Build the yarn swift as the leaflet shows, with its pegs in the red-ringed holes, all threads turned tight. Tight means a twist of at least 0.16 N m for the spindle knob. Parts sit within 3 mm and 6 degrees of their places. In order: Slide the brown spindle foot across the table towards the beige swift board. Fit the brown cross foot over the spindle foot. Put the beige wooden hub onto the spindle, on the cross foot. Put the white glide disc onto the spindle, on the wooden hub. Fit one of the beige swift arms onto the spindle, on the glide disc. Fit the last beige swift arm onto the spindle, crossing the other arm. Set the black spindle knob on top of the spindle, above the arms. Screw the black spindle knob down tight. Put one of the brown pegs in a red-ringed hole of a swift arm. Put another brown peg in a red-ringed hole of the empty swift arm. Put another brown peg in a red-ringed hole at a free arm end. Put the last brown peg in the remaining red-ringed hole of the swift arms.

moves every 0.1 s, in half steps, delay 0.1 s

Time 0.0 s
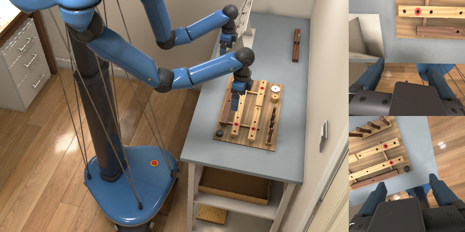C548 R564794536500600500458500409094e487755528 L563813641500600500458500409094e489777623

hold
B499501497
B497505489
B494510477
B491515466
R499498504 L499500504 B489519457
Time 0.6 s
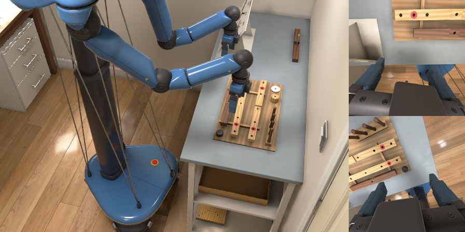C548 R561794532500600500453500412094e485755529 L566813638500600500453500412094e490777624

B487523448
B485527439
B484530433
B483532428
B482533426
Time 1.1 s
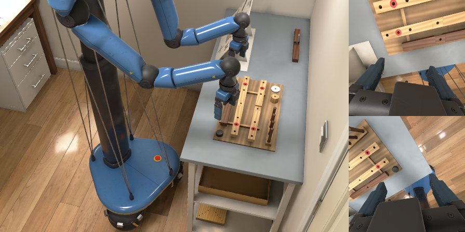C548 R547794521500600500435500424094e472755534 L575813623500600500435500424094e498777626

B482534424
B482533425
B482532426
B483531431
B485529436
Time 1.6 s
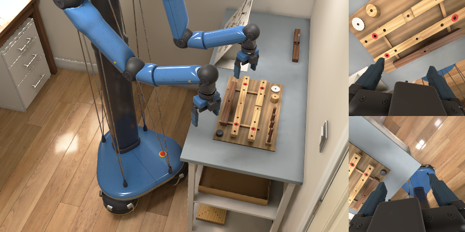C548 R526794511500600500416500446094e458755545 L582813600500600500416500446094e509777625

B486525443
B488521452
B490516462
B493512472
B496507483
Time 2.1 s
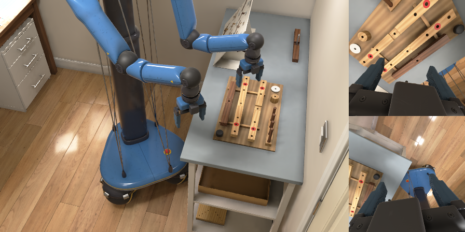C548 R512794508500600500407500463094e450755555 L583813585500600500407500463094e516777623

hold
hold
hold
hold
hold
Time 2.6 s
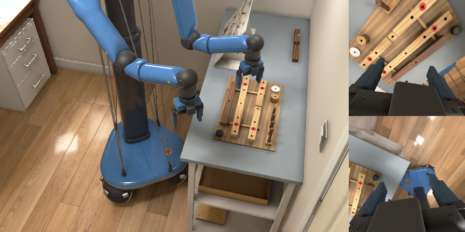C548 R510794508500600500406500465094e449755556 L583813583500600500406500465094e517777623

R496500502 L502500504500500500460
R484506499500502500500 L512498514500502500460
R465514498500504500500 L525496527500506500460
R442524496500508500500 L542494543500508500500
R423530495500510500500 L558492560502510499460
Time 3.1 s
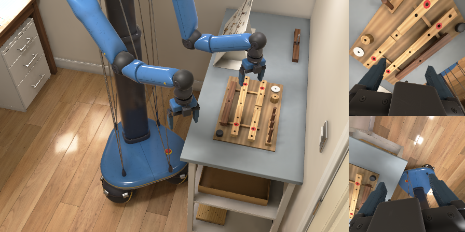C548 R504796508500600500406500467094e446757557 L587813588500600500405500468080e519777623

R410536495500510500500 L565490570503512501473
R405538495500512500500 L568488575504514500500
R405538495500512500500 L571486578506514499500
R404538493501512502500 L570486579507514501500
R404536493501512502500 L567482578510514502500
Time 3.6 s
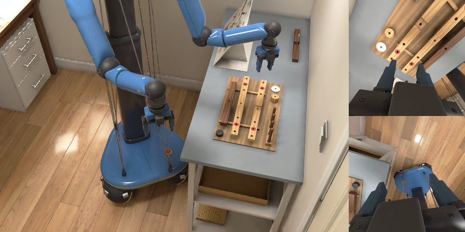C548 R479806506501600500403501478094e429768563 L606810608499600503402500480045e531774624

R402534494498512501500 L567480578512514501500
R402528492498512501500 L567478578512514501500
R400520493501514502500 L566476581513514500500
R398512494501514502500 L564474582515514499500
R398506494500512500500 L564472582518512500500
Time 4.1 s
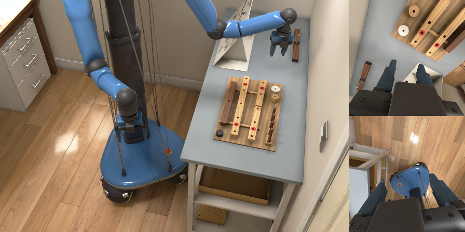C548 R451814504500600500400500490094e415775571 L625804630499599514400500493045e547767628

R398500494500512500500 L563470580520512499500
R397496492499514503500 L562466581520514499500
R397496492499514503500 L561464583522514500500
R397494492501512502500 L561462583526514498500
R397494492501512502500 L560460582527514495500
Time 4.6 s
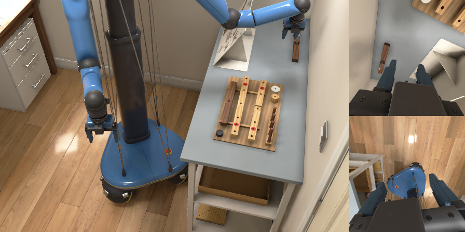C548 R422814503501600500400501502094e405777577 L642795653501595532400499506045e562756632

R397494492498514501500 L560458582527514495500
R397494492498514501500 L560456582527514495500
R397494492501512502500 L560456582527514495500
R397494492501512502500 L556458579524514494500
R396494490501512502500 L552462570521512494500
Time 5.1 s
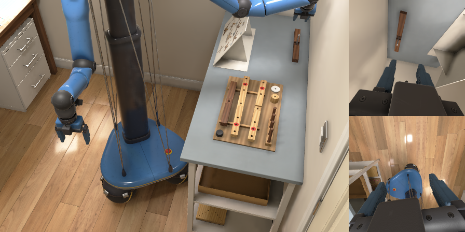C548 R394812501501600500401501515094e400777577 L659784676510584553402499519045e573744637

R396494490501512502500 L539472550518510495500
R396492490499514503500 L525482532513506495500
R402494492499514503500 L514490513
R412494491501510502500 L505496502
R433496492501508502500 L502498499
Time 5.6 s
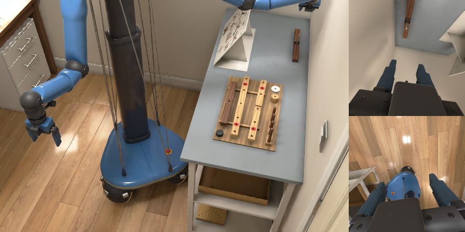C548 R366811499501600500404501527094e393776572 L667779686516577562403500525045e578737641

R457496495498506501500
R479496498
hold
R500500500501500502500
hold
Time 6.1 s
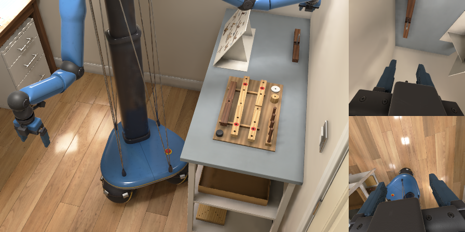C548 R357810499500600499405500530094e389774568 L667778686516577562403500525045e578737641

hold
hold
hold
L499498498
hold
hold
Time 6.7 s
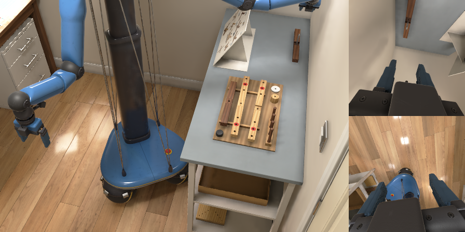C548 R357810498500600500405500530094e389774568 L667778686516577562403500525045e578737641

hold
L500502500
R500508500e500508500 L500508500e500510500
R500518500e500518500 L500516500e500520500
R501524502e500526500 L500524500e500528500
R500530500e500534500 L500532500e500534500
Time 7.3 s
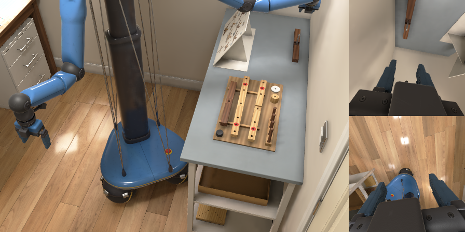C548 R357813499500600500405500530094e389776568 L667781686516577562403500525045e578739640

R500540500e500540500 L500540500e500540500
R500548500e501542502 L500548500e500542500
R500552500e501542502 L500550500e498542501
R500548500e501542502 L498546501e498542501
R500540500e500540500 L498542501e500542500
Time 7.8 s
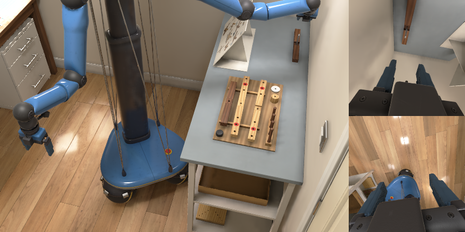C548 R358826499500600500405500530094e389787569 L667794686516577562403500525045e578750640

R500538500e500540500 L501540502e500540500
R500540500e500540500 L500540500e500540500
R500538500e500540500 L500536500e500540500
R500538500e500540500 L500538500e500540500
R498538501e499540498 L500538500e500540500
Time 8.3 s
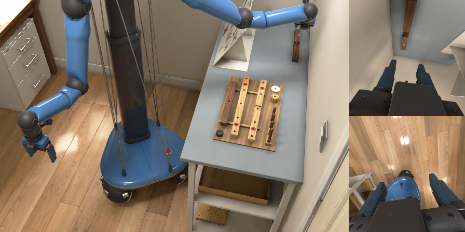C548 R358837499500600500405500530094e390798569 L667805686516577562403500525045e578761641

R498540501e500540500 L500540500e500540500
R500540500e499540498 L500538500e500540500
R500540500e500540500 L500540500e500542500
R500538500e499540498 L500538500e500542500
R500540500e500540500 L500540500e500542500
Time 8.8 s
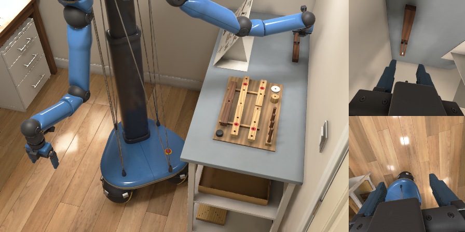C548 R358848499500600500405500530094e390810569 L667817686516577562403500525045e578773641

R500542500e500540500 L500542500e500542500
R500542500e500540500 L500542500e500542500
R500540500e500540500 L500540500e500542500
R500538500e500540500 L500538500e500542500
R500540500e500540500 L500540500e500542500
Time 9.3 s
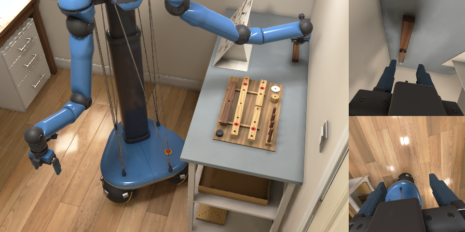C548 R358860499500600500405500530094e390821569 L667828686516577562403500525045e578784641

R500542500e500540500 L500540500e500542500
R500540500e500540500 L500538500e500542500
R500540500e500540500 L500540500e500542500
R500538500e500540500 L500540500e500542500
R498536501e499540498 L500536500e500542500
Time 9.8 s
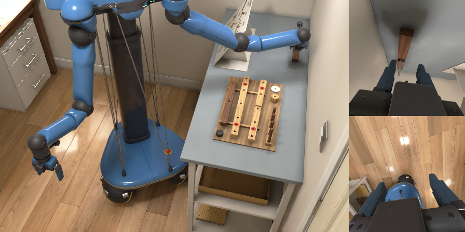C548 R358871499500600500405500530094e390833569 L667840686516577562403500525045e578796640

R498530501e498540496 L500530500e500542500
R500524500e498532496 L498522501e500532500
R500514500e499518498 L498514501e500518500
R500506500
hold
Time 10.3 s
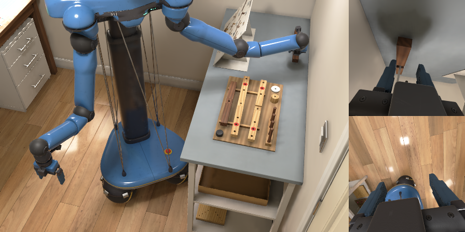C548 R358878498500600500405500530094e389842568 L667846686516577562403500525045e578805641

hold
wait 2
L509512500
L517524498
L516536496
L512544496500502500500
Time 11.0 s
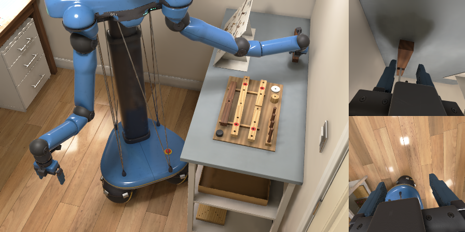C548 R357878499500600500405500530094e389842568 L669849686516577562403500525045e580802641

L506540499
L502528499
L498514501
L500502500
hold
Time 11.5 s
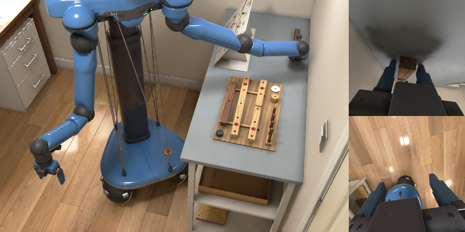C548 R358878499500600500405500530094e389842568 L670858685516577562403500526045e582797641

L500500500500500500460
L500500500500500500460
L500500500500500500460
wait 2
L500498500500500500466
hold
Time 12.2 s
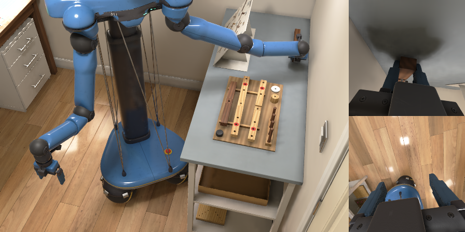C548 R358878499500600500405500530094e389842568 L670858685516577562403500526031e582797640

hold
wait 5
L501500502
hold
hold
hold
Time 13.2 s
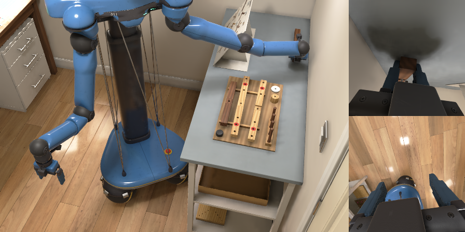C548 R358878499500600500405500530094e389842568 L670858685516577562403500526031e583797641

L490498494500504500500
L476496488500510500500
L463498481500516500500
L453496475500518500500
L444498470502520499500
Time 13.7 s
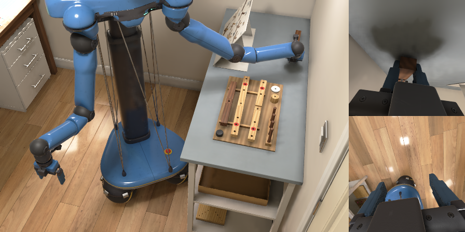C548 R358878499500600500405500530094e389842568 L664857682522577560406500534031e574811639

L440498470502522499500
L439498468503524501500
L438498467503524501500
L440498466502524499500
L441498468500524500500
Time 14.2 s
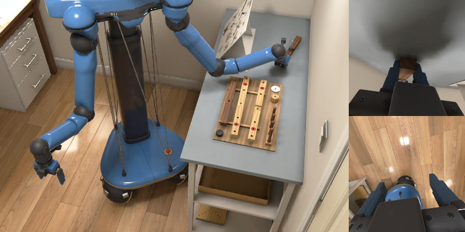C548 R358878499500600500405500530094e389842568 L647857673535577553417500555031e552832636

L441498468500522500500
L441498468502522499500
L440498466502524499500
L438498467502524499500
L438500467502524499500
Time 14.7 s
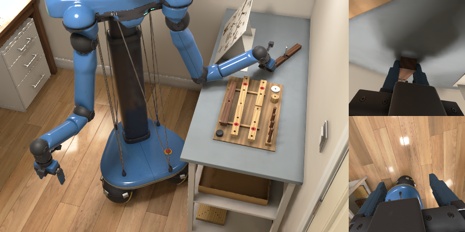C548 R358878499500600500405500530094e389842568 L630857663547577543432500573031e531842634

L440500466502524499500
L440498466500524500500
L440498466500524500500
L447500471501520497500
L462500479501514497500
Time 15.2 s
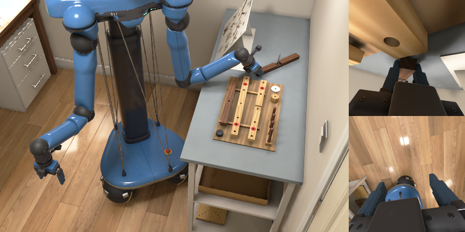C548 R358878499500600500405500530094e389842568 L613857654556577531451500587031e510846632

L474500484500510500500
L480502488500508500500
L486504494
L494500496
L499498498500502500500
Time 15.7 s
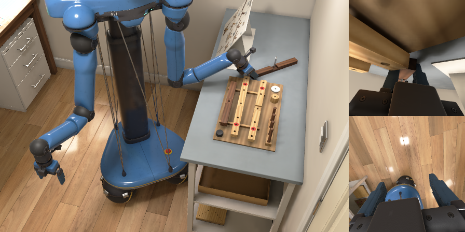C548 R358878499500600500405500530094e389842568 L606857651558577527458500591031e500846632

hold
L501500502
hold
L500500500500500500513
hold
hold
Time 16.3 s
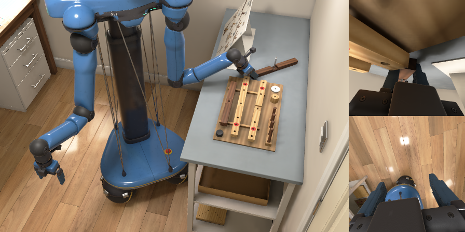C548 R358878499500600500405500530094e389842568 L607857651558577527458500591031e500846632

hold
hold
hold
L497494499
L492480497
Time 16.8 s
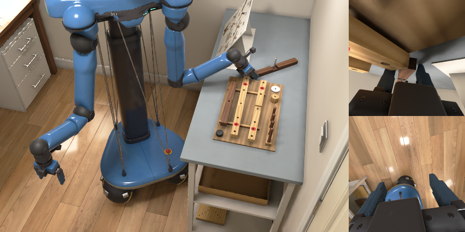C548 R358878499500600500405500530094e389842568 L606857651558577527458500591044e500846632

L488468490500498500500
L485458480499494503500
L487458466498488505500
L491466451495484507500
L493478452496484509500
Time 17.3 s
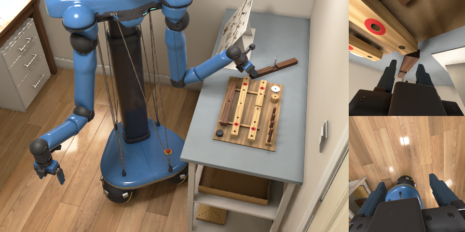C548 R357878499500600500405500530094e389842568 L603848644555578529453500588044e504846632

L496486466496486506500
L499492480497492504500
L498496492
L499498498498498501500
hold
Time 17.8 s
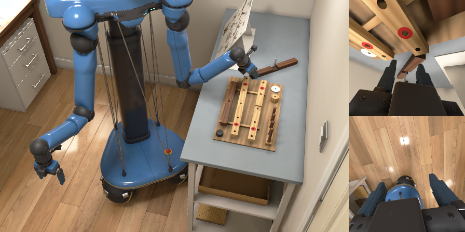C548 R358878499500600500405500530094e389842568 L602845638549581532445500584044e511846630

hold
R500496500 L500498500
R500488500e500490500 L500490500e500490500
R500478500e500476500 L500478500e500476500
R500468500e500466500 L501466502e498466501
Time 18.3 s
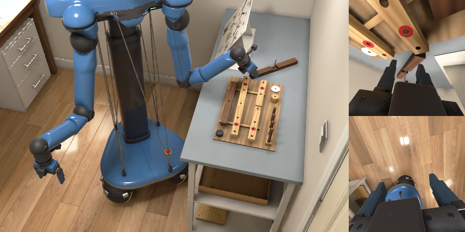C548 R358876499500600500405500530094e389841568 L602843638548582532445500583044e512845630

R500460500e500460500 L501458502e500460500
R500450500e499458498 L500450500e504458500
R500448500e498458496 L500450500e506458499
R500456500e499460498 L500456500e502460499
R500460500e500460500 L500460500e500460500
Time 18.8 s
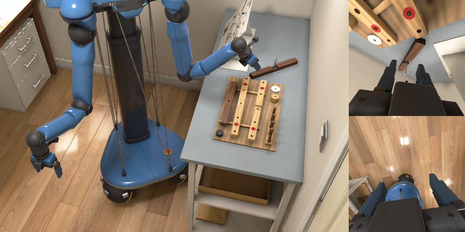C548 R358863498500600500405500530094e389830568 L602831638549582532445500583044e513834630

R500460500e500460500 L500460500e500460500
R500458500e500460500 L500458500e500460500
R501462502e500460500 L500460500e498460501
R500462500e500460500 L500460500e498460501
R500460500e500460500 L500460500e500460500
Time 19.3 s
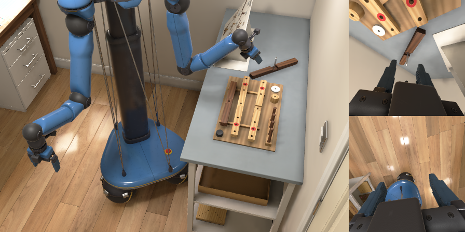C548 R358852499500600500405500530094e389819568 L602819638549582532445500583044e513823630

R498458501e500460500 L500460500e500460500
R498460501e500460500 L500460500e498460501
R500460500e500460500 L498460501e500460500
R500462500e500460500 L498462501e498460501
R500460500e500460500 L500462500e498460501
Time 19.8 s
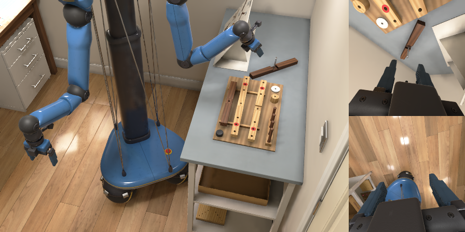C548 R357841498500600500405500530094e389808568 L602808638548582532445500583044e513812630

R501460502e500460500 L500460500e500460500
R500462500e501460502 L500462500e500460500
R500468500e501460502 L501468502e494460501
R500478500e502468504 L500478500e492468502
L500490500
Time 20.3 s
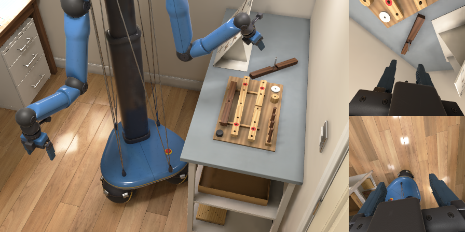C548 R357831498500600500405500530094e389796568 L602798638548582532445500583044e512801630

hold
hold
hold
hold
L492514493499498503500
